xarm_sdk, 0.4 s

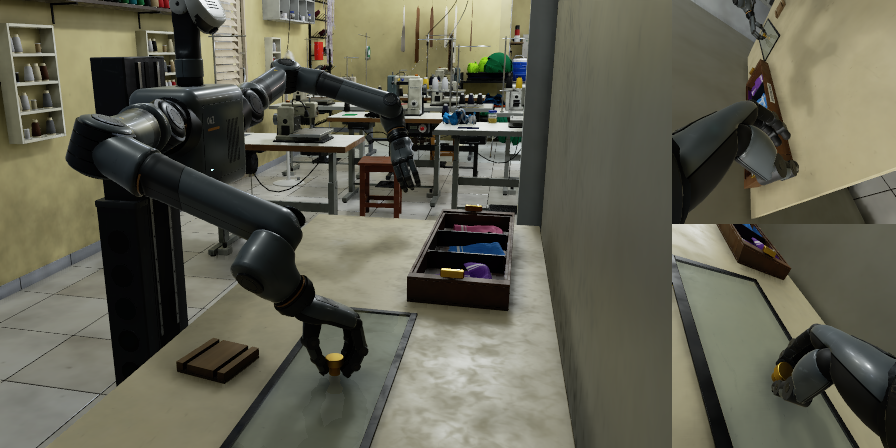R 541 -508 24, 5 5 -100, 81 59 7, 17, tips 16 28 123, 25 63 125, 6 59 125, -13 55 121. L 499 452 120, 33 7 -94, -17 99 2, 34, tips 17 -21 123, 26 -72 125, 6 -72 124, -15 -73 121. Base. Camera 792 -1398 501, -26 93 -26, 96 26 -1
right.set_servo_cartesian([540.7, -507.7, 24.1, 176.2, -0.7, 126.2])
right.set_gripper_position(150)
right.move_thumb(16.1, 27.6, 122.8)
right.move_index(25.0, 63.2, 124.6)
right.move_middle(5.6, 59.0, 124.6)
right.move_ring(-13.3, 55.2, 120.5)
left.set_servo_cartesian([498.8, 451.9, 120.3, 179.1, 19.8, -170.8])
left.set_gripper_position(303)
left.move_thumb(16.9, -21.3, 123.4)
left.move_index(25.8, -72.2, 124.6)
left.move_middle(5.6, -72.0, 124.5)
left.move_ring(-14.9, -72.6, 121.5)
base.move(0.0, 0.0, 0.0)

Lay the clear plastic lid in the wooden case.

right.set_servo_cartesian([540.3, -507.1, 39.8, 176.0, -0.6, 126.2])
right.set_gripper_position(14)
right.move_thumb(19.0, 49.9, 115.6)
right.move_index(24.0, 45.4, 118.4)
right.move_middle(5.6, 49.7, 120.4)
right.move_ring(-13.5, 55.1, 120.5)
left.set_servo_cartesian([498.4, 452.3, 120.2, 179.1, 19.8, -170.7])
left.set_gripper_position(305)
left.move_thumb(17.0, -21.1, 123.5)
left.move_index(26.3, -72.2, 124.6)
left.move_middle(5.6, -72.1, 124.4)
left.move_ring(-15.3, -72.7, 121.4)
